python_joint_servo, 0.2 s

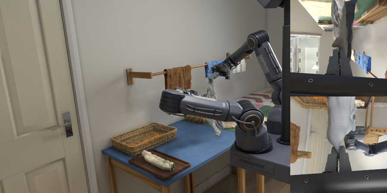R joints -43 33 -75 94 74 99 48, 474 -124 389, 13 90 -42, -98 6 -18, 3. L joints 49 57 74 108 -9 36 103, 450 9 278, 5 -94 -34, 100 4 4, 2. Torso joints 524. Base. Camera -476 1191 631, 76 -62 -20, -64 -76 -9
right.servo_j([-0.758, 0.582, -1.304, 1.642, 1.284, 1.730, 0.841])
right.gripper.move(0.003)
left.servo_j([0.847, 1.002, 1.296, 1.888, -0.151, 0.621, 1.806])
left.gripper.move(0.002)
torso.move(0.524)
base.move(0.000, 0.000, 0.000)

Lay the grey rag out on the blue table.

right.servo_j([-0.534, 0.577, -1.117, 1.658, 1.261, 1.749, 0.760])
right.gripper.move(0.004)
left.servo_j([0.784, 0.813, 1.279, 1.832, -0.152, 0.713, 1.914])
left.gripper.move(0.004)
torso.move(0.523)
